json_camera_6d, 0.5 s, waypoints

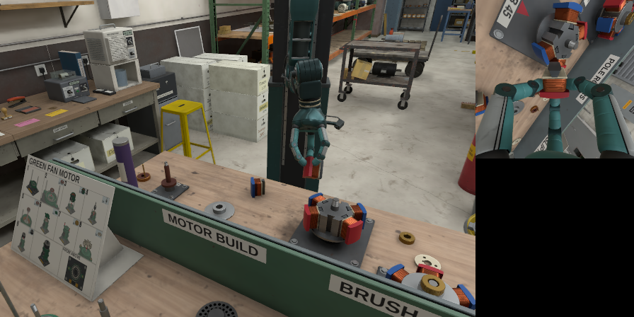R 192 8 879, -10 98 -17, -34 -20 -92, 25, tips 0 -27 151, 23 13 151, -7 4 151. Base. Camera 1383, -3 -88 -47
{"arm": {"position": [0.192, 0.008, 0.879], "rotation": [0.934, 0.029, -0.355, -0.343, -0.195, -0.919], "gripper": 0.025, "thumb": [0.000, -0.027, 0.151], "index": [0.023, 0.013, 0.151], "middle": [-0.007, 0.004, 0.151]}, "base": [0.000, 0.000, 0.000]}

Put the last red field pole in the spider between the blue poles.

{"arm": {"position": [0.237, -0.015, 0.867], "rotation": [0.374, 0.100, -0.922, -0.925, -0.036, -0.379], "gripper": 0.010, "thumb": [0.000, 0.004, 0.135], "index": [-0.013, -0.007, 0.125], "middle": [0.028, -0.017, 0.117]}, "base": [0.000, 0.000, 0.000]}
